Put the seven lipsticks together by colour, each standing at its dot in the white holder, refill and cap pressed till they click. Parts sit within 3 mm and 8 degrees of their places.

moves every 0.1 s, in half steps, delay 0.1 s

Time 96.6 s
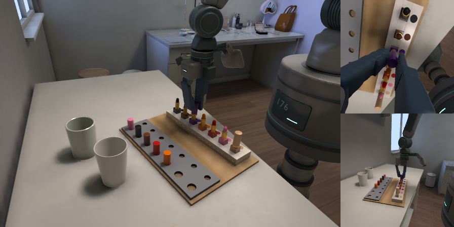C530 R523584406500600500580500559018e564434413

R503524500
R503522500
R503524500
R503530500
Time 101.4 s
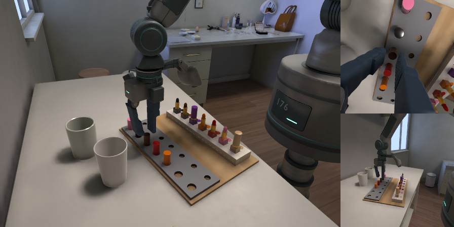C530 R488588382501600500580500560025e549454400

R501518501
R501526501
R500526500
R500522500
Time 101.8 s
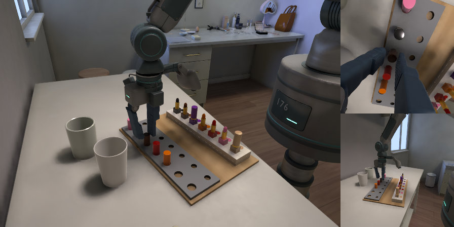C530 R488593382501600500580500560025e547457400

R500514500
R501506499
hold
hold
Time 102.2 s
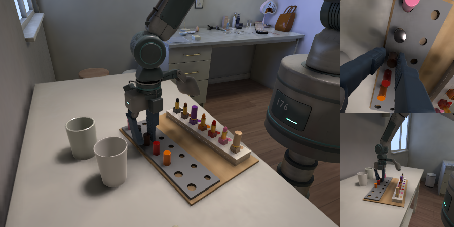C530 R487596382501600500580500560025e546459399

R501498501500500500475
hold
hold
hold
